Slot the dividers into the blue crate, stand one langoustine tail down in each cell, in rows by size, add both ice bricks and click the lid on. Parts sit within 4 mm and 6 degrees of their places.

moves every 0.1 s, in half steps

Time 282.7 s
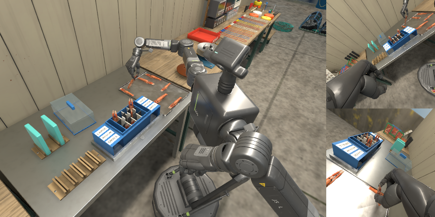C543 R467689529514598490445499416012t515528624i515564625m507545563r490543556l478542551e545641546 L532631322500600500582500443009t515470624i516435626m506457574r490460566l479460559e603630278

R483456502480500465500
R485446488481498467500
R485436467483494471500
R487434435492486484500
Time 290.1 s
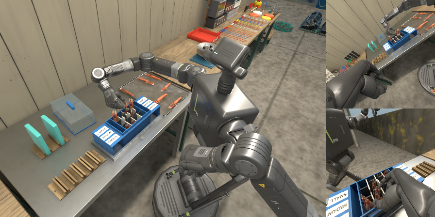C543 R461687449564576510515501401025t514514624i515564625m507545563r490543556l478542551e487650510 L531631322500600500582500443009t515470624i516435626m506457574r490460566l479460559e603631278

R498462501499500498500
R489448501
R478442500
R462444499
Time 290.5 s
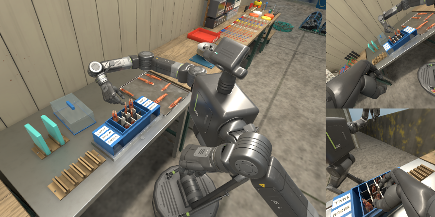C543 R458677449564576510515500401025t514514624i515564625m507545563r490543556l478542551e486647508 L531631322500600500582500443009t515470624i516435626m506457574r490460566l479460559e603631278

R450454499e475474455
R453466499
R464476500
R480488501
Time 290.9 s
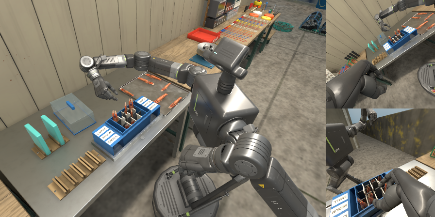C543 R449670448564576510515500401025t514514624i515564625m507545563r490543556l478542551e481643499 L531631322500600500582500443009t515470624i516435626m506457574r490460566l479460559e603631278

hold
hold
hold
hold
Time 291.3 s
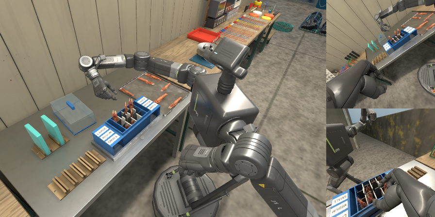C543 R449670449564576510515500401025t514514624i515564625m507545563r490543556l478542551e480643498 L531631322500600500582500443009t515470624i516435626m506457574r490460566l479460559e603631278

hold
R501500502
hold
hold
